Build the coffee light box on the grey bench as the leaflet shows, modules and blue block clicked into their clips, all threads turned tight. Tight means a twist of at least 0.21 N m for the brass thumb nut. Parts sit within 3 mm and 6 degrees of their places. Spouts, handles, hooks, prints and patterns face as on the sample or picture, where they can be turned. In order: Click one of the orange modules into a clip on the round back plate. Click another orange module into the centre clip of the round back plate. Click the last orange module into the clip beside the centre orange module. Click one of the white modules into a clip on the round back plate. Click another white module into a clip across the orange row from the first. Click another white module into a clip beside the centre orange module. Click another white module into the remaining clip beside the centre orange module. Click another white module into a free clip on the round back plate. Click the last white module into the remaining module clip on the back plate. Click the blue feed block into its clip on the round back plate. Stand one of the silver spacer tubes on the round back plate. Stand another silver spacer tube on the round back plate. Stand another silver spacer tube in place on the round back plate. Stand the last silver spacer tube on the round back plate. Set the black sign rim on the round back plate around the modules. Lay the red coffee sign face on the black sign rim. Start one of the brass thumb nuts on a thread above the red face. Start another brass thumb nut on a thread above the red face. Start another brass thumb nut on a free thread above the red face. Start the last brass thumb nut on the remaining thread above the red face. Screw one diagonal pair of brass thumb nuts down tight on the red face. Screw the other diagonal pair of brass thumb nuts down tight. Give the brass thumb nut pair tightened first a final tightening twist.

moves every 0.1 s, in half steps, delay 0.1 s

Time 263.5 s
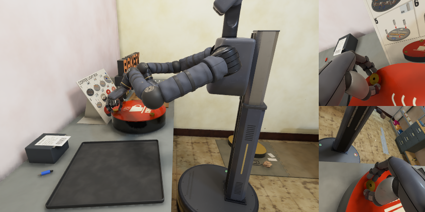C522 R498602518501600499576498436027t515527624i524568626m506569625r490540566l479539560e532561585 L440602482498600499590502543028t515474624i524432625m506431625r490460566l479461559e496563419

Rt500503500i500495500m500496500 Lt500501500i500503500m500504500
Rt500506500i500495500m500495500 Lm500503501
Rt500506500i500495500m500495500 Li500504500m500504500
Rt500504499i500500499m500499499l500500499 Li500503500m500504500
Rt501509497i500498499m500497498r500500498l500500498 Lt500498500i500499500m500501500
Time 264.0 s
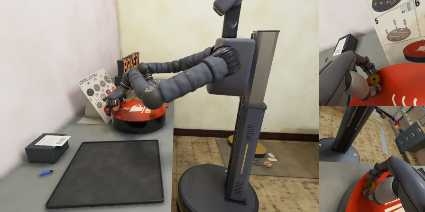C522 R498602518501600499576498435022t515527625i524563625m506565626r490541566l479539560e532560585 L440602482498600499590502543025t515476624i524435625m506435625r490460566l478461560e496563419

Rt501516495i499495498m500494497r500500497l501500497 Lt500492498i500500499m500502499r500500499l501500499
Rt501517495m500493497 Lt501487497i499503499m500503498r500500497l501500497
Rt501517495i499494499m499492497r500500497l501501497 Lt500492498i500501500m500501499
Rr500500497 Lt500492498i500501500m500502499r500500497l501500497
Rl501500498 Lt500490498i500502500m499503499r500500497l501500497
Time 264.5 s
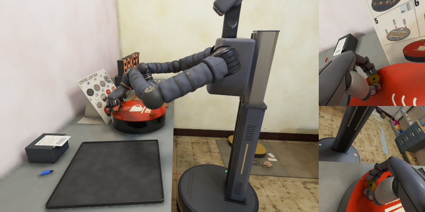C522 R498602518501600499576499435019t515529624i523561625m506565625r490540562l479539556e532560585 L440602482498600499590502543022t515473624i523436625m507437624r490460564l479461557e496563419

Rm500492497r500500497l500500498 Lt501489497i499503499m499504498r500500497
Rl500500498 Lt501487497i499504499m500505498r500500497l500500498
Lt501486496m500505498r500500497l500500498
R501500498500508500500r499501497l500501498 L498498499500508500500t501485496i500505499m500506498l500500498
R501500498500544500500 L498498499500544500500t501484496i500506499m500507498r500499498l500499498
R500500497500582500500 L498500499500582500500e517480424
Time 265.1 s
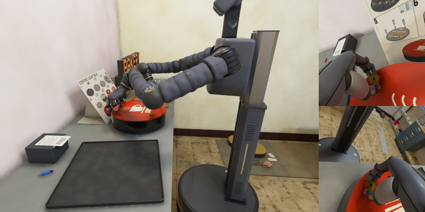C522 R498602518501600499575498434019t515529624i523561625m506564625r490541558l479540553e532561586 L440602482498600499591502541021t516473624i523437624m506437624r491460559l479461553e496563418

R500500497500600500500t501514496i500497499m500494498r500501499l500501499 L498500499500600500500m500506498r499499498
R498500499499602502500t500511497i500498499m500495498 L498500499503602500500r499499499l500499499
R498500499499596502500r500502499 L500500500503596500500
R498500499500588500500 L499500502502590501500e508468461
R497500500498584499500e539520521 L499500502502586501500t499485496r500498499l500499499
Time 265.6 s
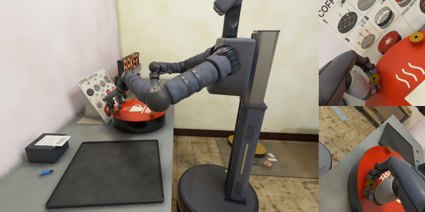C522 R499602517500600499497499400020t515529624i524562625m506565625r490542556l478541551e547565601 L440602482499600500590501457020t517472624i524437625m506438625r490459557l478459551e501558400

R497500500498582499500e533532506 L499500502503582500500
R496500502500580500500t500512497m500493498 L499500502501580498500
R496500502502580501500t501513497i499496499 L499500502500580500500
R496500502500582500500t500511497 L499500502502582501500
R496500502500588500500t500512496i499495498m499492497 L500500500502588501500
